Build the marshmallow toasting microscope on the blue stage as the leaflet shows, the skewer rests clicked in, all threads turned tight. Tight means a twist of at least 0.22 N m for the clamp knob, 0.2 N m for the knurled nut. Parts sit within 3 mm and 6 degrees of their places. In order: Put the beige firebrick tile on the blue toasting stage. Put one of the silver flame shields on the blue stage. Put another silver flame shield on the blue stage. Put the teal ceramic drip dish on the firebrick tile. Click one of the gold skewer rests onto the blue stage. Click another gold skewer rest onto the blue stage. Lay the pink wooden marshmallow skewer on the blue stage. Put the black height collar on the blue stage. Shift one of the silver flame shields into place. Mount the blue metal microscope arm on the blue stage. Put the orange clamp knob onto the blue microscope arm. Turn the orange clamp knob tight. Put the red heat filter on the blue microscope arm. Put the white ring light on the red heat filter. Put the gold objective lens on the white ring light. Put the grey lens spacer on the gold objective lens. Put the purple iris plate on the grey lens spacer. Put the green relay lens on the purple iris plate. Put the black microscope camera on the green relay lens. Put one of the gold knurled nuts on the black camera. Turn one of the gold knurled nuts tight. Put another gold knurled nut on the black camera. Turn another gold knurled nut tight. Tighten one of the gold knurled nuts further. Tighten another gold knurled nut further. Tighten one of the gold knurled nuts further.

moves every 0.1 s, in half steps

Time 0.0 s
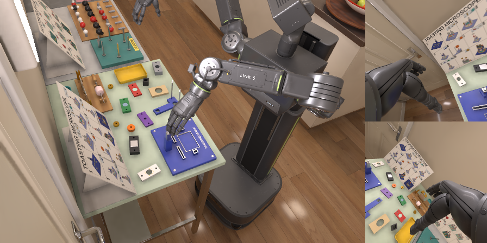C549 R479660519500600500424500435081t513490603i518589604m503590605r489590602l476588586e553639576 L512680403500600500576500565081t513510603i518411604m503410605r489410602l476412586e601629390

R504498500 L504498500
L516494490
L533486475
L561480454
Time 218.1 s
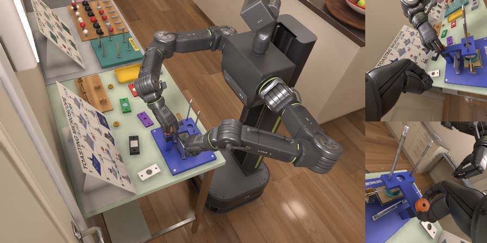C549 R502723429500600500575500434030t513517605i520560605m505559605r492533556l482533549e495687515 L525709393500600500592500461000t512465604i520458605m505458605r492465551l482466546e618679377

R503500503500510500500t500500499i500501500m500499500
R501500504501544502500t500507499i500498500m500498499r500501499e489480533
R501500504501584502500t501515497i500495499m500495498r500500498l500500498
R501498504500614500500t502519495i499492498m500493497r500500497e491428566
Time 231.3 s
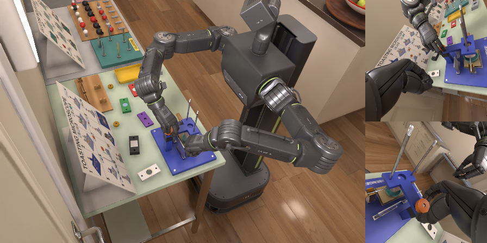C549 R503723429500600500575500434035t513515604i520563605m505563605r492534555l482533550e495688515 L525709393500600500592500461000t512465604i520458605m505458605r492465551l482466546e618679377

Rt500504500i500495500m500495500e503482497
Rt500504500i500495500m500495500
R503500503501502502500t500499500i500499500m500495500
R501500504501510502500t500506499i500497499m500498499
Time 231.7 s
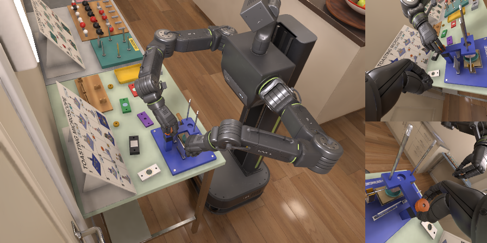C549 R503723429500600500575500434029t513517605i520559606m505558606r492534555l482533550e495685515 L525709393500600500592500461000t512465604i520458605m505458605r492465551l482466546e618679377

R501500504501544502500t501513497i499494498m500496498r500500498l500500498
R499500504500584500500t501514497m500496498
R501498504498614501500r500500497l501500498
R501498504496628501500t502514497i499492499m500493498l501501498e510402551
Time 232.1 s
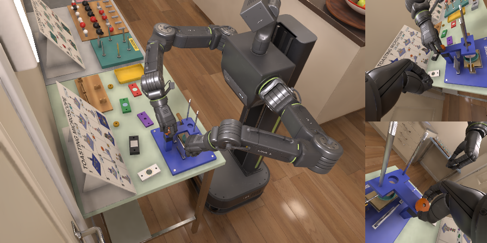C549 R502723429499600502547502412027t512519604i520559605m505559605r492534553l482533548e494680522 L525709393500600500592500461000t512465604i520458605m505458605r492465551l482466546e618679377

R503498503496632499500t502515496i499491498m500492497r500500498
R503498503496634499500t503517496i499490498m500491497r500500498l500500498
R503498503496634499500r500500498l500500498
R501498504496634501500r500500498e571410451
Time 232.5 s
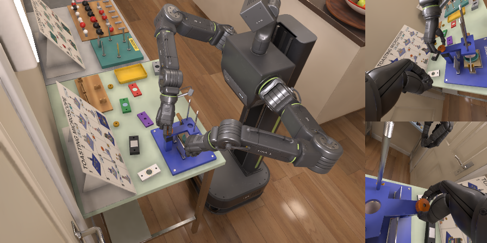C549 R503723429500600501477501403026t511519604i520558605m505558605r492534551l482533546e500661524 L525709393500600500592500461000t512465604i520458605m505458605r492465551l482466546e618679377

R501498504496636501500r500500498l500500498
R501498504497636503500e558474423
R501498502497636503500e538514415
R503498501499630504500t504517496r500501499l500501499e517550415
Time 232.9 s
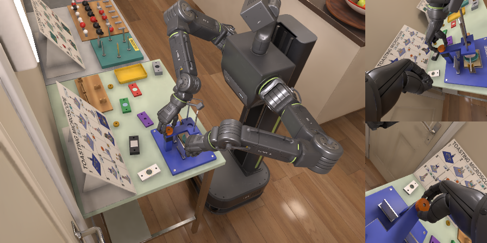C549 R502723429501600500417501443026t512519604i521558605m505558605r492534549l482533544e510654514 L525709393500600500592500461000t512465604i520458605m505458605r492465551l482466546e618679377

R503498503499596503500
R503498503501556502500
hold
Rt505518495r500501499l500501499
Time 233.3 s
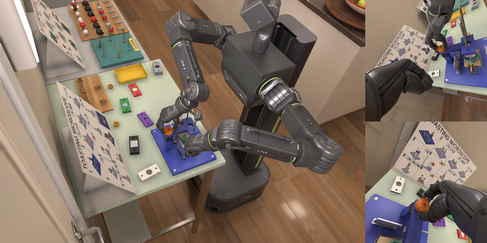C549 R502723429500600500402500481026t512519604i521558605m505558605r492535548l482534543e510659507 L525709393500600500592500461000t512465604i520458605m505458605r492465551l482466546e618679377

hold
hold
Rt503513497i498493498m500494498
R503498501500492500500t501504499i499497499m500498499e491510505
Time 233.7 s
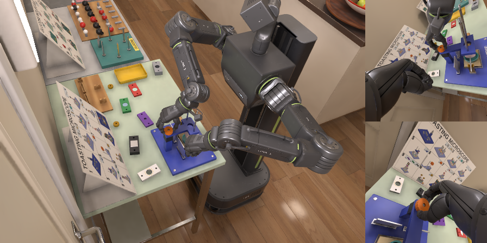C549 R503723429500600500402500482027t513519604i520559605m505558605r492536547l482535542e511660506 L525709393500600500592500461000t512465604i520458605m505458605r492465551l482466546e618679377

R503498501500458500500t500499500i500501500m500501500e473510529
R501498502500418500500t500498500m500501500e457510557
R501498502500386500500t500498500i500501500m500501500
R501498504500372500500t500498500i500502500m500501500e439528586
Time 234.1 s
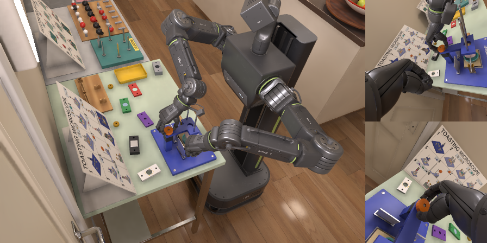C549 R503723429500600501413500451031t513517604i520560605m505561605r492536547l482535542e505661513 L525709393500600500592500461000t512465604i520458605m505458605r492465551l482466546e618679377

R502498506500366500500t499495500i500506500m500505500r500500501l500500501
R501498504500364500500t500496500i500505500m500505500l500499503
R499498504497364499500r500498505l501498505
R499498503497364499500r500499503l500499503
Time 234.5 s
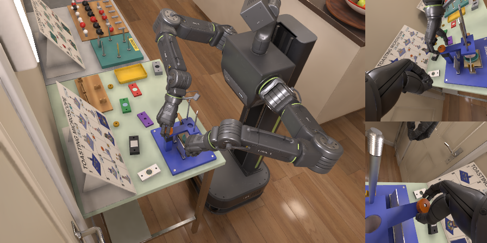C549 R503723429499600502469502405040t513513604i520566605m505566605r492535549l482534545e496669524 L525709393500600500592500461000t512465604i520458605m505458605r492465551l482466546e618679377

R497498503496364499500r500498503l501498503
R496498501497364499500r500500504l501499502
R499498503497362497500l501499502e501586443
R501498502499368496500e520552429
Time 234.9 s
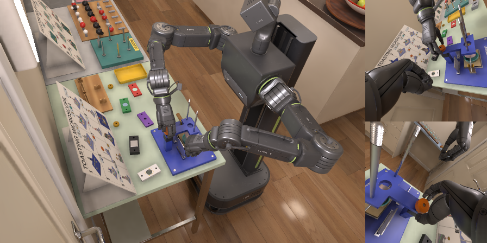C549 R502723429498600502540503409041t513512604i520566605m505566605r492534554l483533549e492685523 L525709393500600500592500461000t512465604i520458605m505458605r492465551l482466546e618679377

R505498503496402495500l500500501
Rr500500501
R503498503497476499500l500500501
hold
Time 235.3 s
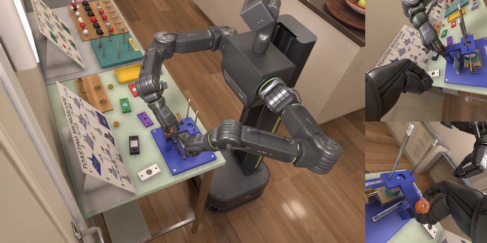C549 R503723429500600500574500433041t513512604i520566605m505566605r492534555l482532550e495688515 L525709393500600500592500461000t512465604i520458605m505458605r492465551l482466546e618679377

hold
hold
Rt500503500i500497500m500497500e503490501
R501498502500502500500t500505500i500495500m500495500
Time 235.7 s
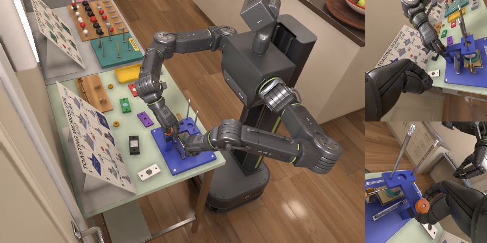C549 R503723429500600500575500434038t513514604i520564605m505564605r492534555l482532550e495688515 L525709393500600500592500461000t512465604i520458605m505458605r492465551l482466546e618679377

Ri500495500m500495500e503484501
R501500504500504500500t500504500i500494500m500495500
Rt500504500i500494500m500495500
R501500504500510500500t500499500i500494500m500495500
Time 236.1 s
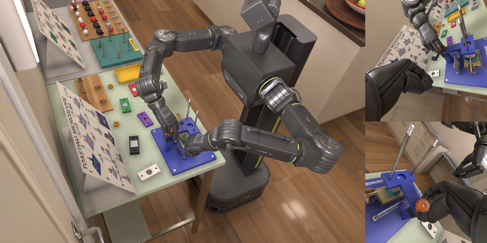C549 R503723429500600500574500433029t513517604i521558606m505559606r492534555l482532550e495686516 L525709393500600500592500461000t512465604i520458605m505458605r492465551l482466546e618679377

R501498502500542500500t500503499i499498499m500498499
R499500504501582502500t501511498i499496498m500496498r500500498l500501499
R499498504499614503500t502518496i498493498m500493497l500500498e492430563
R501498504498628501500t502518496i498491498r500500497
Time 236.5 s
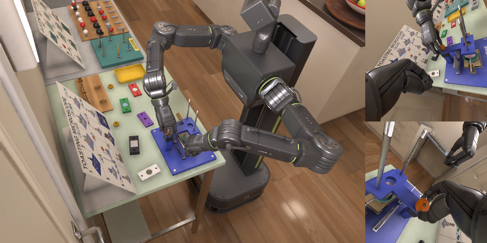C549 R502723429498600502539502408027t512519604i520559605m505558605r492534554l482533549e493681522 L525709393500600500592500461000t512465604i520458605m505458605r492465551l482466546e618679377

R503498503496632499500t502516496m500492497l501500498e536372527
R503498503496634499500r499500498l501501498
R503498503496634499500r499500498
R501498504496634501500t503516496r500500498l500500498e573408452
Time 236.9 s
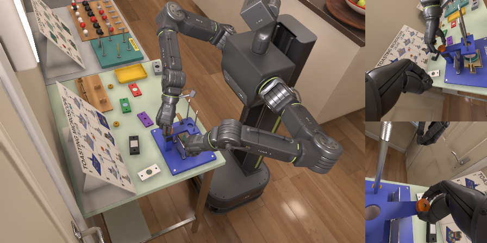C549 R503723429500600502468502405026t511519604i520558605m505558605r491534551l483533546e501660524 L525709393500600500592500461000t512465604i520458605m505458605r492465551l482466546e618679377

R501498504496636501500
R501498504497636503500t505515496r500500498l500500498e555478426
R501496504497636505500e535518418
R501496502499630504500e514552418
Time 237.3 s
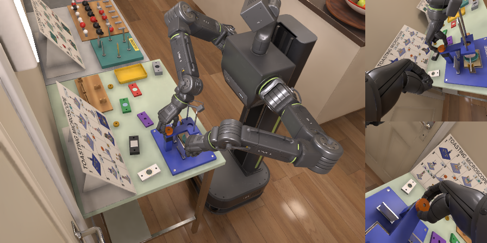C549 R502723429500600500413501451027t512519604i520558605m505558605r492534549l482533544e510654514 L525709393500600500592500461000t512465604i520458605m505458605r492465551l482466546e618679377

R503498503499596503500i499490497r500501498l500501499
R503498503
R503498503501524502500
hold
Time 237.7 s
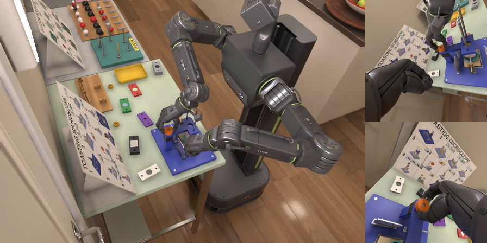C549 R502723429500600500402500482026t512519604i521558605m505558605r492535548l482534544e510660506 L525709393500600500592500461000t512465604i520458605m505458605r492465551l482466546e618679377

hold
hold
Rt503512497i498493498m500494498r500501500l500501499
R503498503500492500500t501504500i499498500m500498500l500501500e491510505
R503498501500458500500t500499500i500501500m500501500r500499500l500500501e473510529
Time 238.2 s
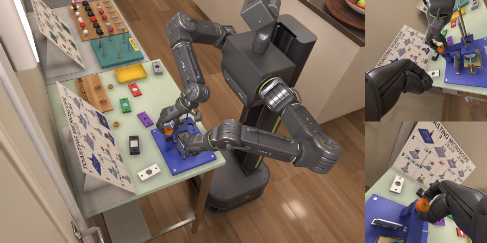C549 R503723429500600500402500482027t512519604i521559605m505559605r492535547l482535543e510660506 L525709393500600500592500461000t512465604i520458605m505458605r492465551l482466546e618679377

R501498502500418500500t500499500m500501500r500499500l500499501e457510557
R501498502500386500500t500498500i500501500m500501500l500499500
R501498504500370500500t500498500i500502500m500501500e439528588
R502498506500366500500t500495500i500506500m500505500r500500501l500500501
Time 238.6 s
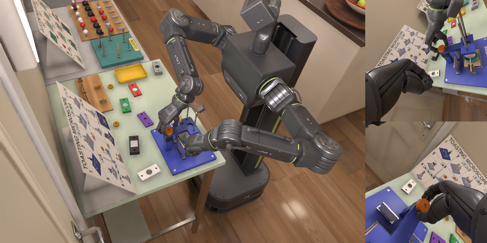C549 R503723429500600501423501436032t512516604i521561605m505561605r492534548l481534544e503662516 L525709393500600500592500461000t512465604i520458605m505458605r492465551l482466546e618679377

R501498504497364499500t500496500r500499502
R499498504497364499500t500498500r500499505l501499504
R499498503497364499500i499501500
R497498503497364499500l500500503
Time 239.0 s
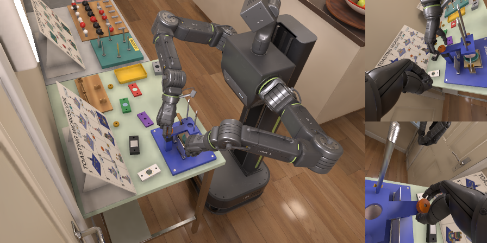C549 R503723429499600502486502401040t512513604i520566605m505565605r492533552l482533547e494673526 L525709393500600500592500461000t512465604i520458605m505458605r492465551l482466546e618679377

R496498501497364499500r500500502l500500501e483598474
R499498503497362497500l500500501
R501498502497368497500r500500502l501499502e518554430
R505498503496402495500l500500501
